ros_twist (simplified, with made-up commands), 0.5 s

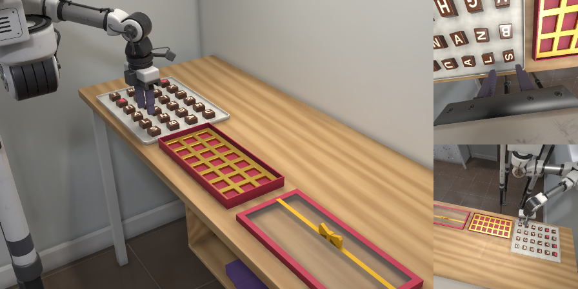R 539 118 89, 0 0 -100, 11 -99 0, 42. Base. Camera 62 -1114 706, 43 76 -50, 86 -51 -4

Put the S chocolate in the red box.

twist: {linear: {x: 0.015, y: -0.020, z: -0.046}, angular: {x: 0.00, y: 0.01, z: 0.02}}
gripper: {position: 0.042}
cmd_vel: {linear: {x: 0.000, y: 0.000}, angular: {z: 0.000}}
